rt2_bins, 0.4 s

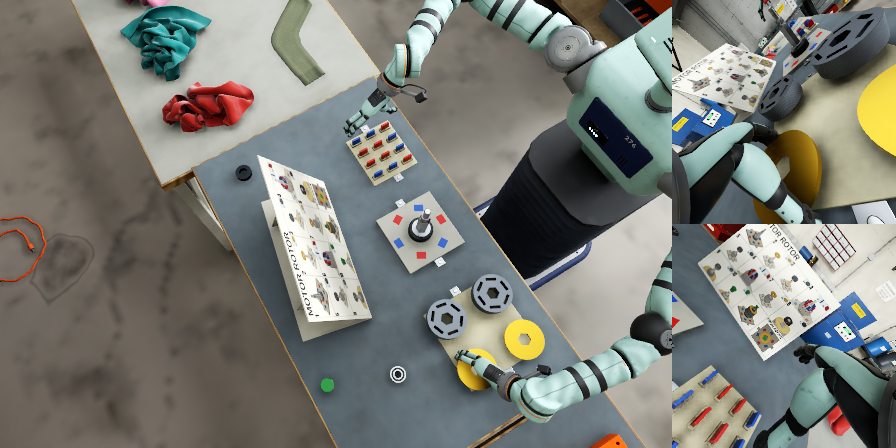R 541 -379 172, 0 0 -100, 100 0 0, 81, tips 13 -31 89, 18 110 90, 3 110 91. L 630 282 11, 3 -7 -100, -40 91 -8, 81, tips 13 15 100, 18 -93 101, 3 -91 105. Base. Camera 930 186 1279, -14 -31 -94, -86 50 -4

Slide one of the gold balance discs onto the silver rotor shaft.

0 128 128 128 128 128 128 0 128 128 128 128 128 128 128 128 128 128 128 128 128 128 128 6 127 128 127 129 129 128 128 128 128 128 128 128
